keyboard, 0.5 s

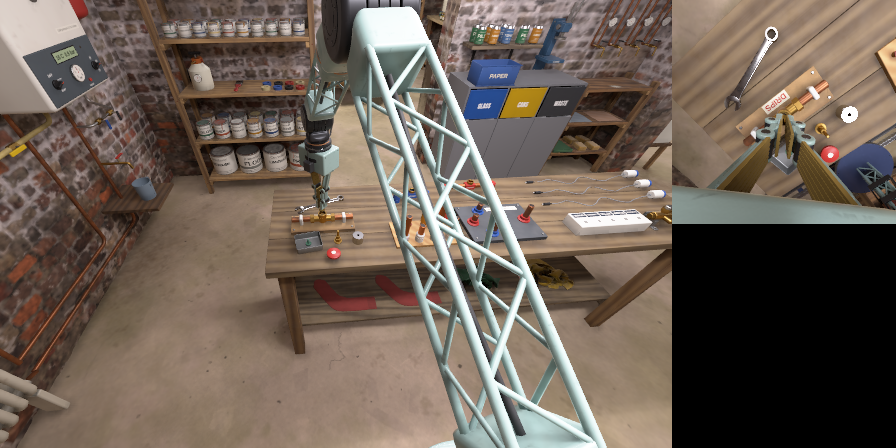R -56 694 865, 1 100 0, 76 -1 -64, 6. Camera 815, 0 68 73, 100 0 0

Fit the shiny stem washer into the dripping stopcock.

> a1 f7 x5
